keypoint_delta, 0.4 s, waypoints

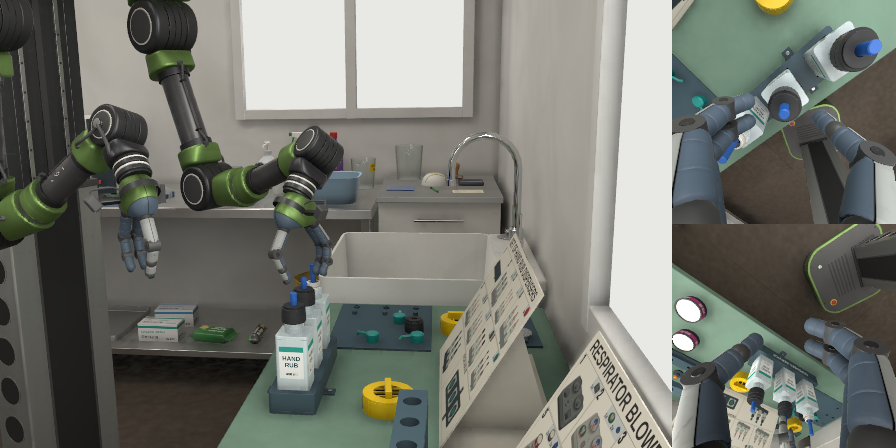R -331 310 1179, 0 100 0, -58 0 82, 41, tips 0 -30 145, 12 29 147, -12 28 146. L -69 369 1331, 10 99 -8, -79 3 -61, 58, tips 0 38 145, 12 -37 146, -12 -37 146. Base. Camera 592, 0 20 98, 100 2 0

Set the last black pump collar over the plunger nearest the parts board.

R501500500497500503501500495t500500500i500500500m500500500 L521485523544494473559472462t500500500i500500500m500499500 B500500500
